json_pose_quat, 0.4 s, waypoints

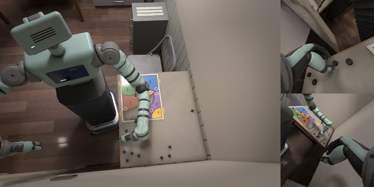R 402 -198 359, 0 1 -100, 27 96 1, 15, tips 13 25 105, 18 53 105, 3 54 105. L 449 191 41, -9 -3 -100, -10 99 -2, 28, tips 13 -19 105, 20 -59 105, 5 -60 105. Base. Camera 572 207 1137, -33 15 -93, 30 95 4
{"right": {"position": [0.402, -0.198, 0.359], "rotation": [0.000, -0.134, -0.991, -0.003], "gripper": 0.015, "thumb": [0.013, 0.025, 0.105], "index": [0.018, 0.053, 0.105], "middle": [0.003, 0.054, 0.105]}, "left": {"position": [0.449, 0.191, 0.041], "rotation": [0.048, 0.049, -0.998, 0.011], "gripper": 0.028, "thumb": [0.013, -0.019, 0.105], "index": [0.020, -0.059, 0.105], "middle": [0.005, -0.060, 0.105]}, "base": [0.000, 0.000, 0.000]}

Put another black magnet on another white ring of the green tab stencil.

{"right": {"position": [0.401, -0.198, 0.359], "rotation": [0.002, -0.135, -0.991, -0.003], "thumb": [0.013, 0.026, 0.104]}, "left": {"position": [0.447, 0.191, 0.038]}}
